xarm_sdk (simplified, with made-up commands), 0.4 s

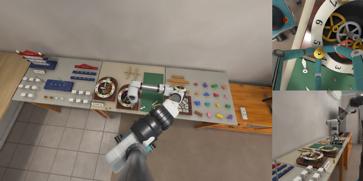R 297 -233 86, -1 0 -100, 59 -81 0, 19, tips 0 -13 199, 16 10 199, -12 9 199. Base. Head -39 67. Camera 19 -47 1228, 30 -24 -92, -62 -78 0
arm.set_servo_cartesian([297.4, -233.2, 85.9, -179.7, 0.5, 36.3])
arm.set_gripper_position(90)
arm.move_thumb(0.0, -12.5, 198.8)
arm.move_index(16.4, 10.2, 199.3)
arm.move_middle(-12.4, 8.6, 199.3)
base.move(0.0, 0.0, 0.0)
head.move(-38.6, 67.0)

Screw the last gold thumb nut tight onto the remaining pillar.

arm.set_servo_cartesian([299.7, -230.0, 86.0, -179.9, 0.5, -21.9])
arm.set_gripper_position(18)
arm.move_thumb(1.0, -2.1, 195.3)
arm.move_index(-2.7, 0.0, 192.3)
arm.move_middle(6.3, -0.6, 191.4)
